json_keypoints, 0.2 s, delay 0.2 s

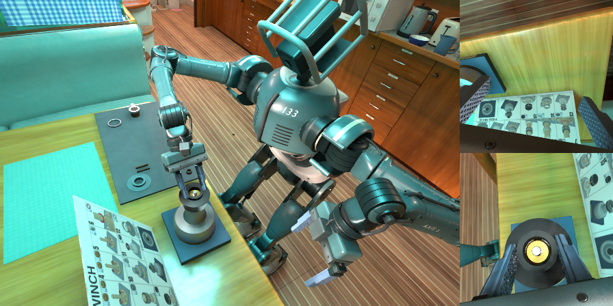R 429 56 213, 1 57 -82, 100 0 1, 46. L 317 358 253, 29 -18 -94, 50 86 -1, 110. Base. Camera 630 449 772, -45 -57 -68, -83 55 9
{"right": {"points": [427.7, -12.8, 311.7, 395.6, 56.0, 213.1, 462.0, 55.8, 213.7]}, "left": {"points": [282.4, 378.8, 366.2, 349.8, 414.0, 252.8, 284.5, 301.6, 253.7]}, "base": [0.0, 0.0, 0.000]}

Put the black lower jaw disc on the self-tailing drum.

{"right": {"points": [427.3, -12.7, 301.7, 400.2, 56.0, 203.1, 456.6, 55.9, 203.6]}, "base": [-0.1, 0.2, 0.000]}
